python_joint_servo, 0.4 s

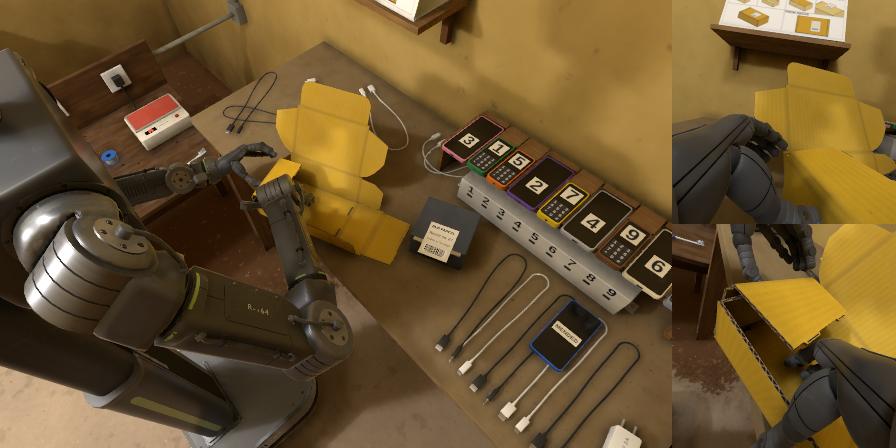R joints 30 30 -70 109 25 -65 31, 380 -12 869, -12 -7 -99, 74 66 -14, 81, tips 12 -11 103, 17 88 105, 2 100 101, -10 89 103, -23 88 86. L joints -28 15 -12 112 44 0 15, 404 120 920, 56 -67 -49, -83 -42 -38, 67, tips 16 2 103, 18 -77 105, 3 -77 105, -10 -77 102, -23 -78 91. Torso joints 849. Base. Camera 167 -533 1668, 29 46 -84, 77 -64 -9
right.servo_j([0.516, 0.520, -1.216, 1.906, 0.438, -1.138, 0.537])
right.gripper.move(0.081)
right.move_thumb(0.012, -0.011, 0.103)
right.move_index(0.017, 0.088, 0.105)
right.move_middle(0.002, 0.100, 0.101)
right.move_ring(-0.010, 0.089, 0.103)
right.move_little(-0.023, 0.088, 0.086)
left.servo_j([-0.491, 0.256, -0.209, 1.950, 0.775, -0.007, 0.271])
left.gripper.move(0.067)
left.move_thumb(0.016, 0.002, 0.103)
left.move_index(0.018, -0.077, 0.105)
left.move_middle(0.003, -0.077, 0.105)
left.move_ring(-0.010, -0.077, 0.102)
left.move_little(-0.023, -0.078, 0.091)
torso.move(0.849)
base.move(0.000, 0.000, 0.000)

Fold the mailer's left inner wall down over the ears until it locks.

right.servo_j([0.525, 0.503, -1.227, 1.859, 0.482, -1.161, 0.519])
right.gripper.move(0.074)
right.move_thumb(0.013, -0.006, 0.104)
right.move_index(0.018, 0.090, 0.104)
right.move_middle(0.004, 0.067, 0.107)
right.move_ring(-0.010, 0.091, 0.102)
left.servo_j([-0.424, 0.454, -0.357, 1.913, 0.713, 0.185, 0.247])
left.gripper.move(0.064)
left.move_thumb(0.016, 0.000, 0.103)
torso.move(0.848)
